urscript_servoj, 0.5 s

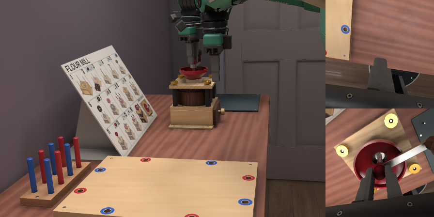R joints 104 25 -103 98 -79 82 -88, 575 -64 1026, 1 -1 -100, -35 -94 0, 18. L joints 116 57 -114 126 -80 80 -115, 458 249 1027, 0 0 -100, -1 -100 0, 0. Torso joints 638. Base. Camera 318 1379 1253, 24 -93 -26, -97 -24 -6
servoj([1.8174, 0.4413, -1.7900, 1.7181, -1.3815, 1.4328, -1.5400]) # right
rq_move(212) # right
servoj([2.0332, 0.9866, -1.9951, 2.2025, -1.3883, 1.3981, -2.0051]) # left
rq_move(255) # left
set_torso([0.638])
set_base([0.000, 0.000, 0.0000])

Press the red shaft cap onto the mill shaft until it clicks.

servoj([1.8165, 0.4381, -1.7920, 1.7143, -1.3768, 1.4385, -1.5417]) # right
rq_move(185) # right
servoj([2.0328, 0.9871, -1.9955, 2.2037, -1.3895, 1.3974, -2.0044]) # left
set_base([0.000, 0.000, 0.0001])
